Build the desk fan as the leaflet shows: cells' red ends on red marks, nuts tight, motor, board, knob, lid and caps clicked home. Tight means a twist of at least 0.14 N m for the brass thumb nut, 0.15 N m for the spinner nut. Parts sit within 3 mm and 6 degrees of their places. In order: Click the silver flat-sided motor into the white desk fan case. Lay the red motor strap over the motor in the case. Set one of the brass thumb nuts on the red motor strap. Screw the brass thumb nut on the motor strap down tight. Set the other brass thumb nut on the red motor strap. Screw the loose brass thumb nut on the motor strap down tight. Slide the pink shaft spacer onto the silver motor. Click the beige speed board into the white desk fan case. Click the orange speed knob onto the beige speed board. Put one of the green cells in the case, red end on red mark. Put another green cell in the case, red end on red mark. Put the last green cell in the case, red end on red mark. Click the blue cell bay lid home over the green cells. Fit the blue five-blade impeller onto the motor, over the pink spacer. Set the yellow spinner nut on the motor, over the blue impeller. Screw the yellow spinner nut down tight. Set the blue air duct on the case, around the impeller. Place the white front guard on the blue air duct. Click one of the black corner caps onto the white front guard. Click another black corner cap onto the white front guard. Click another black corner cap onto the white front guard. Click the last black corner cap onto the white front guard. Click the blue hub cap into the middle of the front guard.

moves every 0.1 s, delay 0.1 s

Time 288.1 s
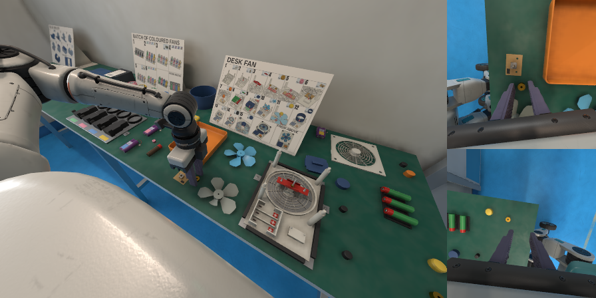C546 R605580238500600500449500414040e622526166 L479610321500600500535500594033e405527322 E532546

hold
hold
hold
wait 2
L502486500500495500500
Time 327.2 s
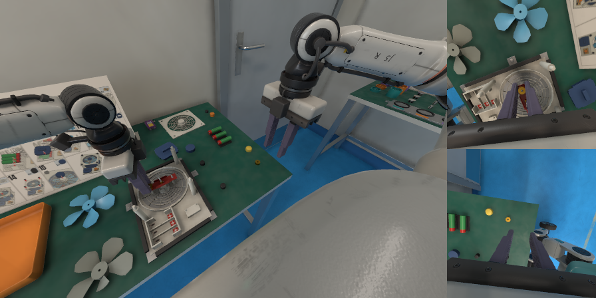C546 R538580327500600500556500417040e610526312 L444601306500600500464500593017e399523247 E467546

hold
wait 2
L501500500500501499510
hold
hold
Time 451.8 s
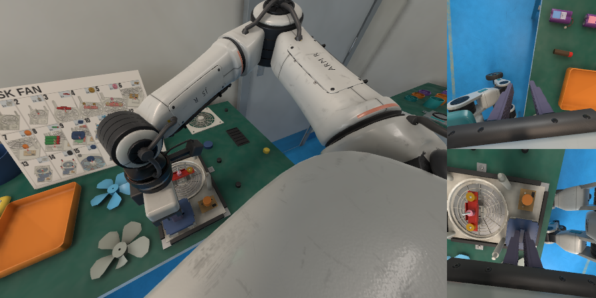C546 R471601287500600501544500410011e524513336 L399581221500600499433500574040e392531149 E458546

hold
hold
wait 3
R501500500
R502501500
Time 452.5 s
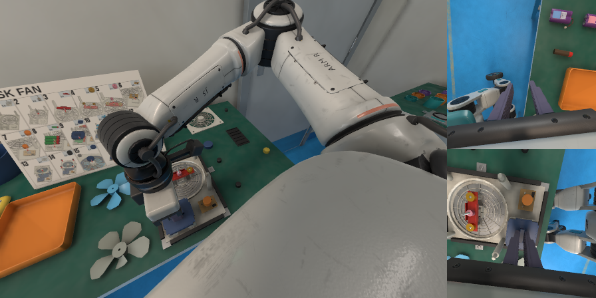C546 R471601287500600500544500410011e524513336 L399581221500600499433500574040e392531149 E458546

R502502500499500499500
R501501501
R500500501
R499500501
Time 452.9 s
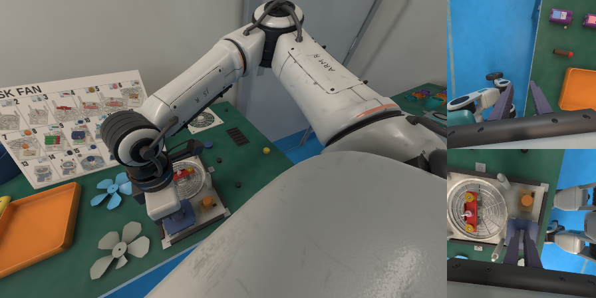C546 R471602287500600499545499410011e525514336 L399581221500600499433500574040e392531149 E458546

R499500500
R499500499
R499500498
R500500498
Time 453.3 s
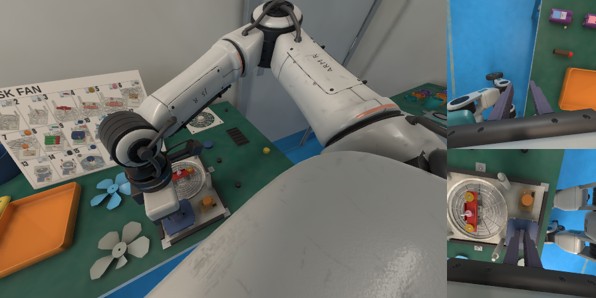C546 R471602287501600500544499410011e524514336 L399581221500600499433500574040e392531149 E458546

R501500499
R502500500
R502500501500500500500
R500500501
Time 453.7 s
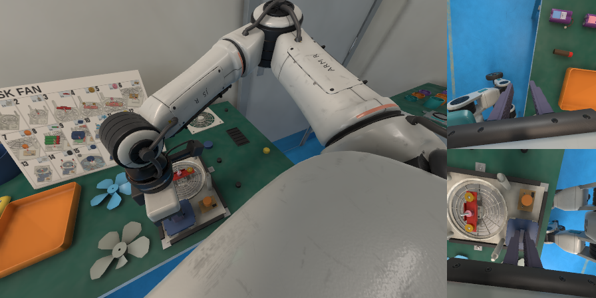C546 R471602287500600500545500410011e524514336 L399581221500600499433500574040e392531149 E458546

hold
R499502500
R500503500
R500503500
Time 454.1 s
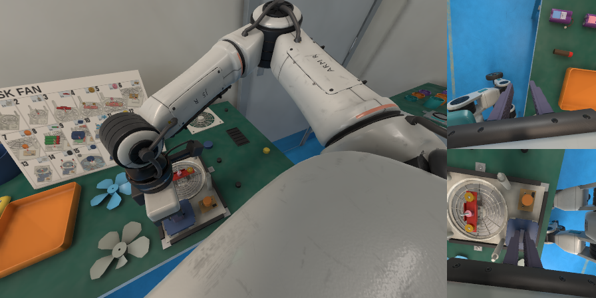C546 R471602287501600500545500410011e524514336 L399581221500600499433500574040e392531149 E458546

R500503500
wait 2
R500505500
R500506500
R500508500
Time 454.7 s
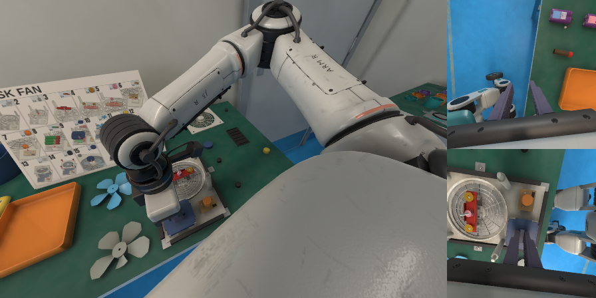C546 R471602287500600500544500410011e524514336 L399581221500600499433500574040e392531149 E458546

R500509500
hold
hold
E508500
E531500
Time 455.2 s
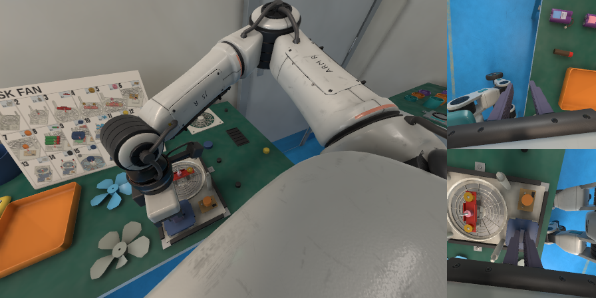C546 R471603287500600500544500410011e524514336 L399581221500600499433500574040e392531149 E458546

E563500
E595500
E617500
E624500
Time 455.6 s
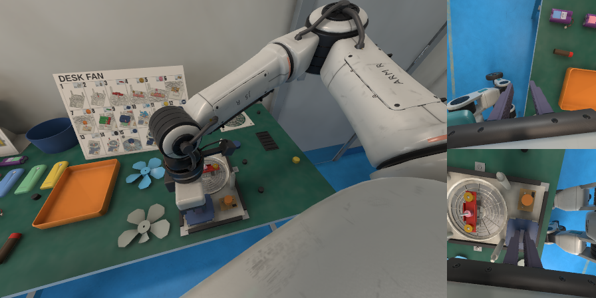C546 R488603293500600500517500402011e552514326 L401581250500600499456500590040e373531183 E474546

E613500
E587500
E552500
hold
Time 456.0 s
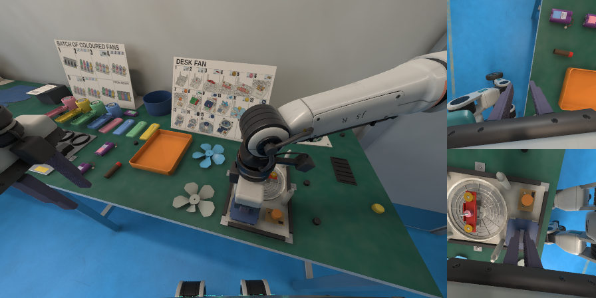C546 R518603293500600500471500404011e590514293 L421581293500600500501500600040e366531245 E501546

hold
hold
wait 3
R500505500
R500501500500500500511
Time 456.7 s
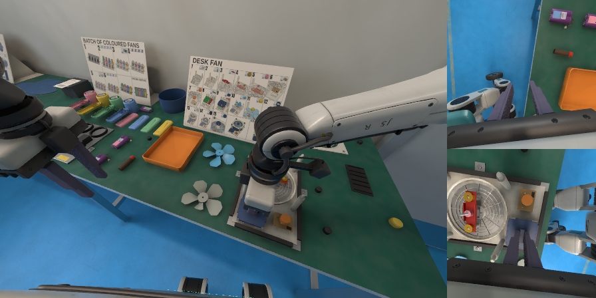C546 R522603292500600500466500406011e593514288 L424580297500600500506500600040e367531252 E504546

hold
R500500500
hold
hold
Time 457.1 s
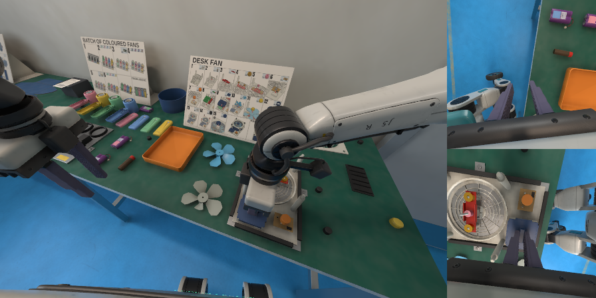C546 R522602291500600500466500406014e593514288 L424580297500600500506500600040e367531252 E504546

hold
R500498500500500500536
R500487501
R499473504
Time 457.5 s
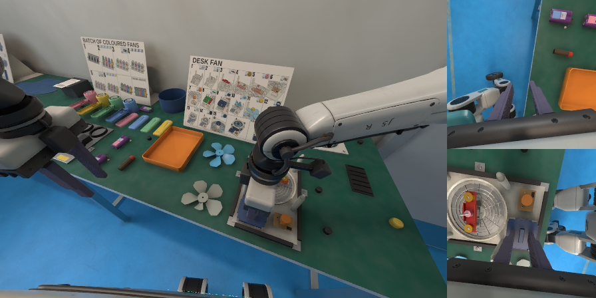C546 R522602291500600500466500406043e593514287 L424580297500600500506500600040e367531252 E504546

R495461511
R491457521
R486463533e485486501
R482473544e476492507
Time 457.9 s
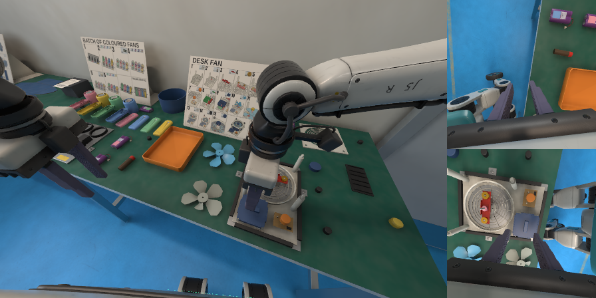C546 R520587296500600500466500406058e593508286 L424580297500600500506500600040e367531252 E504546

R479485550500499500500e470500512
R477494552e466506514
R477500554e463511514
R478504554e459513513
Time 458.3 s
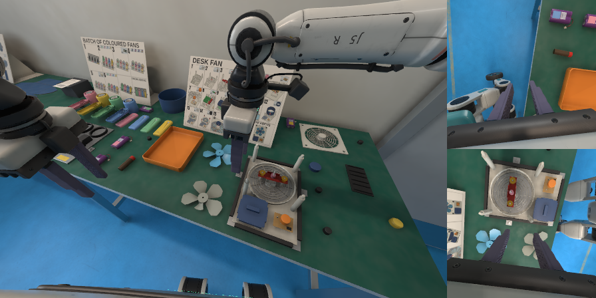C546 R511579317500600499467499406058e580507290 L424581297499600500506500600040e367531252 E504546

R479512553e457516511
R480520550
R483531541
R488539531
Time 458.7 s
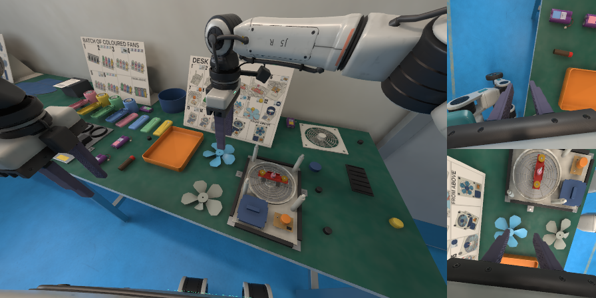C546 R501582340500600498467498406058e561515295 L424580297499600500506500600040e367531252 E504546

R493538518
R497532508
R499518503
R500506501
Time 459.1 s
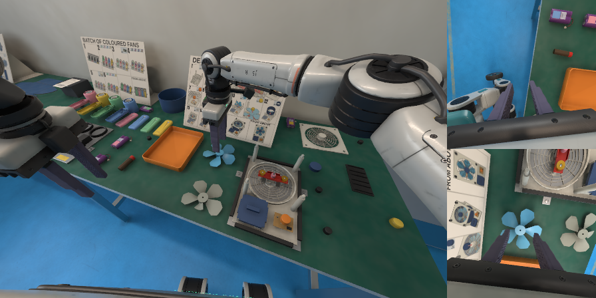C546 R498598348500600499467499406058e552525297 L424580297499600500506500600040e367531252 E504546

hold
R500501500
hold
hold
R500510500500500500482
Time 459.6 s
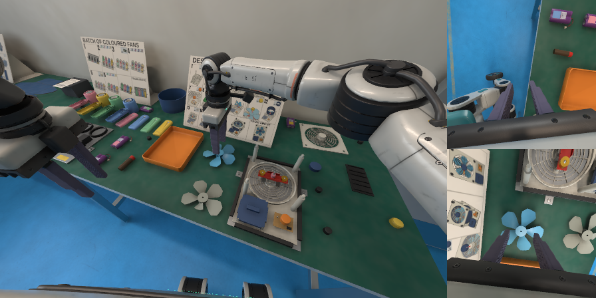C546 R498599348500600500467500406058e552526297 L424580297500600500506500600040e367531252 E504546

R500519501
R500521501
R499516500
R500509500
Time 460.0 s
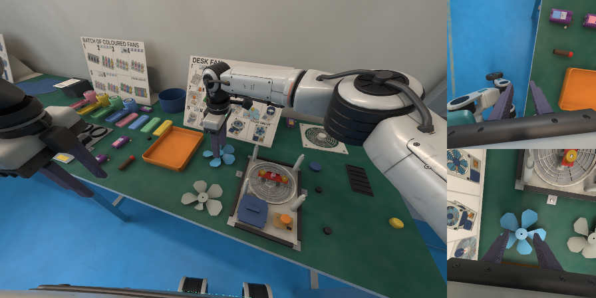C546 R498605349500600500467500406058e551529297 L424580297500600500506501600040e367531252 E504546

hold
R500500500
R500500500500500500460
hold
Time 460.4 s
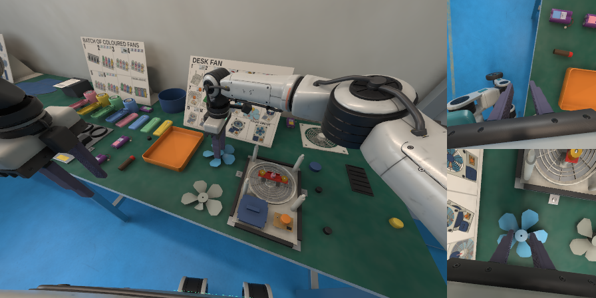C546 R498608349500600500467500406040e552530297 L424580297500600500506500600040e367531252 E504546

hold
hold
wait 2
R500485500
R502469499500499500500
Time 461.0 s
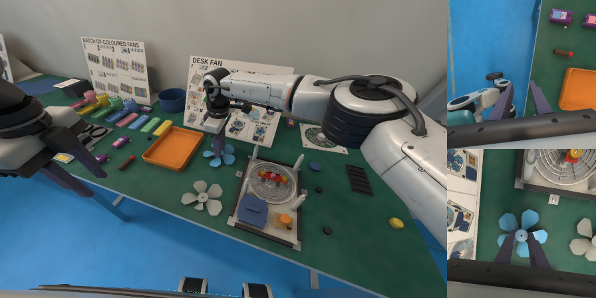C546 R498607348500600500467500406030e552530297 L424580297500600500506500600040e367531252 E504546

R506455495500496500500
R512450490499494500500
R523451484499493500500
R532459476499492500500
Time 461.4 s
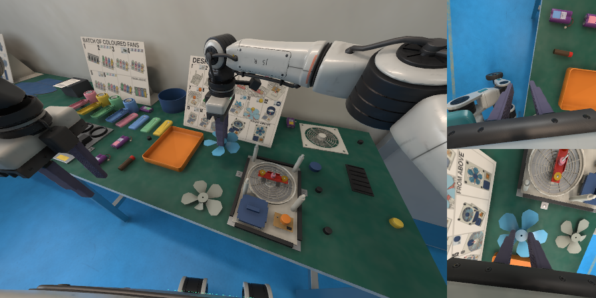C546 R502587346500600500474500404030e556520296 L424580297500600500506501600040e367531252 E504546

R541472470499491500500
R546485466499491499500e556483485
R549495464499492499500
R549502463498492499500
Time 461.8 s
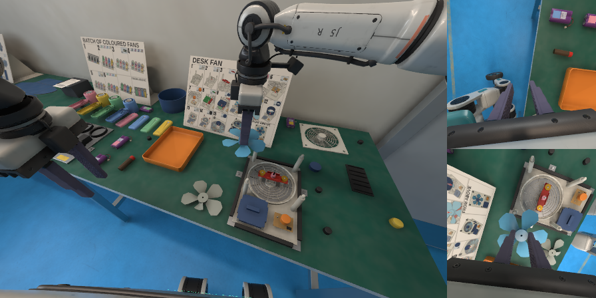C546 R520577332500600501487501401030e579510291 L424581297500600499506501600040e367531252 E504546

R546510465498493499500
R541517469498494499500
R528522479499496500500
R515524489499498500500
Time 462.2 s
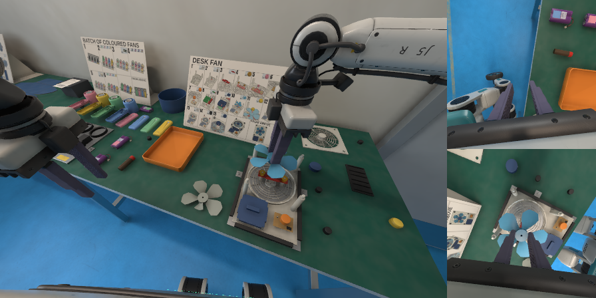C546 R538581318501600501497501400030e602512282 L424581297500600500506501600040e367531252 E504546

R506517496
hold
hold
hold
R500501500
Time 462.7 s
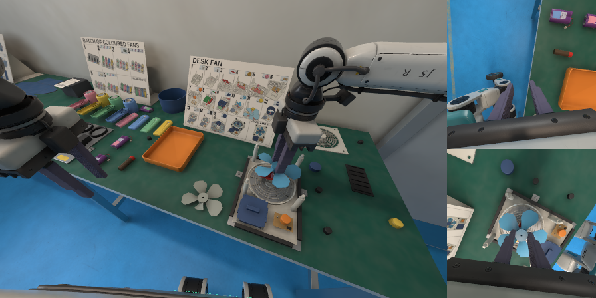C546 R541587317501600500498500400030e606515280 L424581297500600500506500600040e367531252 E504546

R499502500
R499503500
R500504500
R500505500
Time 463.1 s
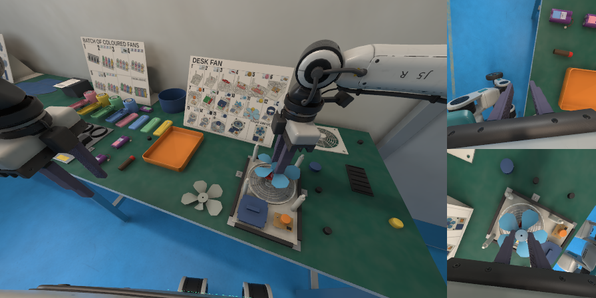C546 R541588317501600500498500400030e606515280 L424581297500600500506500600040e367531252 E504546

R500506500
R500505500
R500505500
R500505500
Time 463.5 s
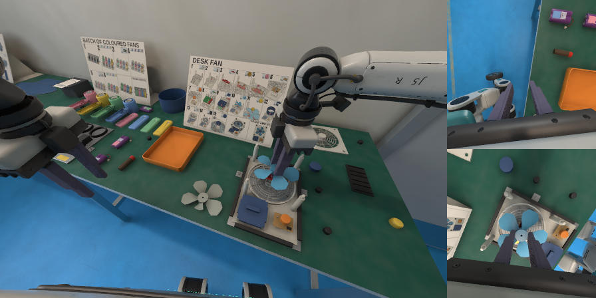C546 R541590317501600500498500400030e606516281 L424581297500600500506500600040e367531252 E504546

R500505500
R500505500
R500505500
R500505500
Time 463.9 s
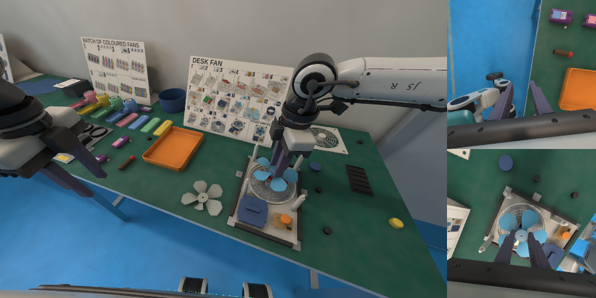C546 R541592317501600500498500400030e606517281 L424581297500600500506500600040e367531252 E504546

R500505500
R500504500
hold
hold
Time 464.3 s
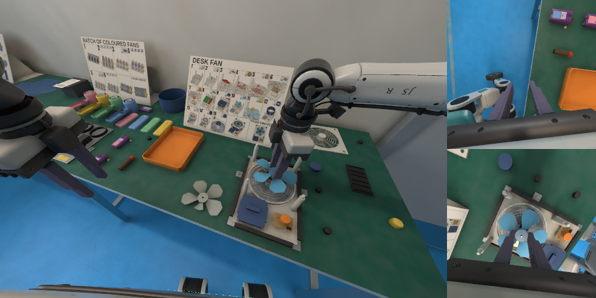C546 R541594317501600500498500400030e606518281 L424581297500600500506500600040e367531252 E504546

hold
R500500500 E492500
E469500
E437500
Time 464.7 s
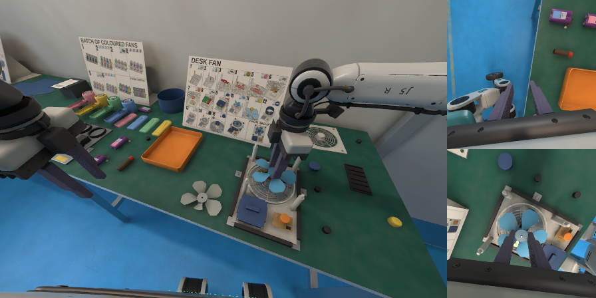C546 R539594317501600500499500400030e605518283 L423581295500600500505500600040e367531250 E503546

E405500
E383500
E376500
E387500
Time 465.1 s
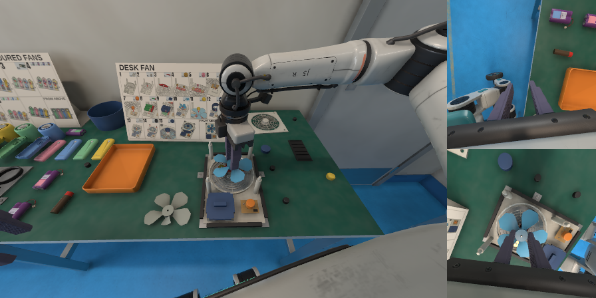C546 R502594325501600500539500408030e575518320 L403581259500600499465500594040e370531195 E480546

E413500
E448500
hold
hold
